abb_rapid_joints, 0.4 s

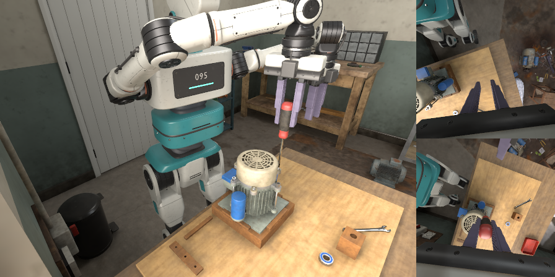R joints 119 -5 -94 59 -61 99 -46, 459 64 334, 0 0 -100, 93 35 0, 29. L joints 120 61 -100 110 110 -101 50, 400 289 270, 0 0 -100, 0 100 0, 30. Torso joints 390. Base. Camera 808 -420 597, -73 49 -49, 57 82 -2
T_ROB_R: MoveAbsJ [119.3,-4.6,-94.2,59.1,-61.4,99.2,-45.7], vmax, fine, tool0;
T_ROB_R: g_MoveTo 28.6;
T_ROB_L: MoveAbsJ [120.2,60.7,-99.7,110.3,109.6,-100.7,49.9], vmax, fine, tool0;
T_ROB_L: g_MoveTo 29.7;
Set_torso [390.3];
Set_base [0.0,0.0,0.0];

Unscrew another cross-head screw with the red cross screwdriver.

T_ROB_R: MoveAbsJ [123.2,-5.7,-101.1,57.9,-54.6,96.2,0.0], vmax, fine, tool0;
T_ROB_R: g_MoveTo 0.3;
T_ROB_L: MoveAbsJ [120.2,60.7,-99.6,110.2,109.7,-100.8,49.9], vmax, fine, tool0;
Set_torso [389.4];
